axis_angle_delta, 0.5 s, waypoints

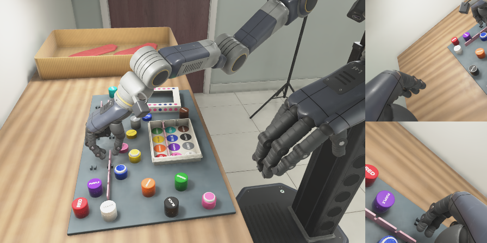R 671 114 60, -1 0 -100, 100 0 -1, 14, tips 15 32 124, 24 61 125, 7 61 125, -10 40 66, -22 39 59. L 375 389 260, 0 0 -100, -100 0 0, 96, tips 15 12 123, 21 -106 124, 4 -106 125, -13 -107 122, -28 -104 102. Base. Camera 591 648 513, -15 -80 -57, -99 17 3

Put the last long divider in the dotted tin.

right position: 0.2 0.1 -2.3; rotation: 0.38 -0.92 -0.05 0.6; gripper: 1.3; thumb: 0.0 0.0 0.0; ring: 0.0 0.0 0.0; little: 0.0 0.0 0.0
left position: 0.0 -0.1 0.0
base: 0.0 0.0 0.0
